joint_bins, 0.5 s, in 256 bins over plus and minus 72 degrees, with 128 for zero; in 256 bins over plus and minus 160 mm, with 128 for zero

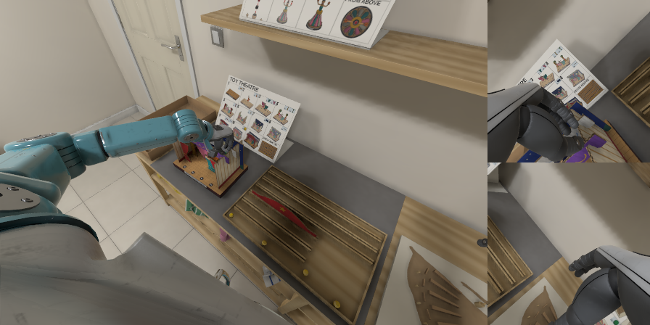R joints 10 26 14 133 31 -105 8, 395 -339 1074, 0 0 -100, 100 0 0, 96, tips 15 -12 123, 21 106 124, 4 106 125. L joints 36 61 -50 103 38 -47 35, 511 333 973, 11 3 -99, -98 17 -11, 13, tips 15 -33 124, 21 -60 125, 4 -61 125. Torso joints 427. Base. Head 28 49. Camera 102 37 1481, 58 31 -76, 47 -88 0

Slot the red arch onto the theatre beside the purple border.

128 128 128 128 128 128 128 255 128 128 128 128 128 128 128 128 128 121 103 123 132 97 114 146 34 128 128 128 128 128 128 128 128 128 128 128 128 128 128 128
